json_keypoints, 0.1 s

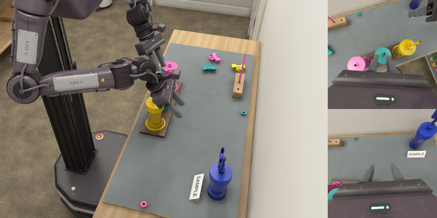R 473 -179 996, 59 9 -80, 9 -100 -5, 49. L 353 9 1021, 46 -21 -86, -42 -91 0, 24. Base. Camera 614 -995 1823, -17 69 -71, 97 24 1
{"right": {"points": [402.8, -189.9, 1092.6, 470.3, -144.9, 997.7, 476.4, -213.6, 994.5]}, "left": {"points": [297.4, 34.1, 1124.1, 343.5, -11.5, 1020.7, 362.0, 28.8, 1020.7]}, "base": [0.0, 0.0, 0.000]}

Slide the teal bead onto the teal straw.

{"right": {"points": [440.5, -163.9, 1101.9, 505.4, -114.5, 1008.9, 517.4, -173.0, 1005.4]}, "left": {"points": [298.9, 63.4, 1143.9, 349.8, 17.0, 1043.1, 367.5, 57.6, 1043.2]}, "base": [0.0, -0.1, 0.000]}
